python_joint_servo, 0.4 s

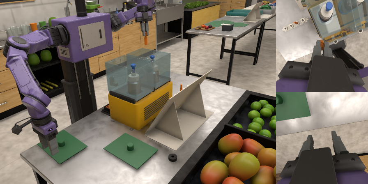R joints 105 63 44 58 -43 -79 -81, 518 -594 146, 1 0 -100, 100 0 1, 54. L joints 129 66 82 129 -36 -105 64, 399 184 426, 25 -16 -95, -55 -84 0, 10. Torso joints 785. Base. Camera 1238 -884 718, -58 68 -45, 77 64 -4
right.servo_j([1.829, 1.105, 0.773, 1.007, -0.752, -1.378, -1.417])
right.gripper.move(0.054)
left.servo_j([2.257, 1.157, 1.427, 2.248, -0.628, -1.832, 1.111])
left.gripper.move(0.010)
torso.move(0.785)
base.move(0.000, 0.000, 0.000)

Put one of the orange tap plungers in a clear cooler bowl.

right.servo_j([1.828, 1.105, 0.773, 1.006, -0.752, -1.376, -1.419])
left.servo_j([2.292, 0.847, 1.480, 2.312, -0.648, -1.677, 1.432])
left.gripper.move(0.000)
torso.move(0.786)
